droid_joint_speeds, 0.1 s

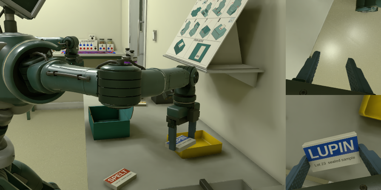R joints 108 80 -112 103 -89 86 -77, 406 -440 112, 0 -2 -100, 99 16 0, 89. L joints 107 75 -100 125 -82 93 -50, 355 306 163, 0 0 -100, -98 18 0, 50. Torso joints 312. Base. Camera -159 -983 464, 58 77 -26, 80 -59 2

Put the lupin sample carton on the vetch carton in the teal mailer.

[-0.06, -0.10, 0.15, 0.84, -0.03, 0.03, 0.05, 0.21, 0.00, 0.00, 0.00, 0.00, 0.00, 0.00, 0.00, 0.55, 0.000, 0.000, 0.000, 0.00]
